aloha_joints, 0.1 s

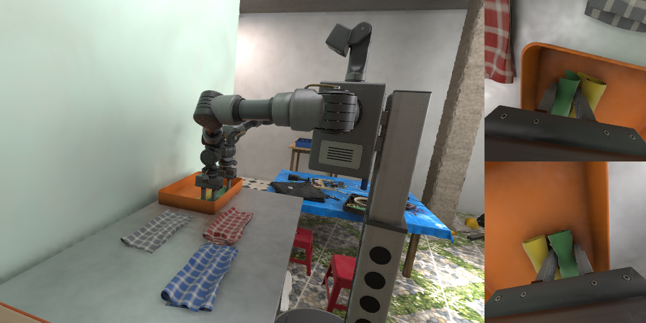R joints 88 4 -123 69 -58 10 59, 581 -103 22, -1 0 -100, -99 -15 1, 33. L joints 88 3 -122 75 -59 6 83, 554 78 22, 0 0 -100, 99 15 0, 33. Torso joints 746. Base. Camera -19 984 452, 41 -88 -21, -89 -44 8
[1.543, 0.054, -2.128, 1.308, -1.021, 0.112, 1.440, 0.30, 1.540, 0.072, -2.152, 1.199, -1.011, 0.177, 1.033, 0.30, 0.746, 0.000, 0.000, 0.000]

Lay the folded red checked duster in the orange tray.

[1.555, 0.058, -2.119, 1.322, -1.031, 0.114, 1.446, 0.30, 1.553, 0.079, -2.145, 1.216, -1.019, 0.178, 1.038, 0.30, 0.746, 0.000, 0.000, 0.000]
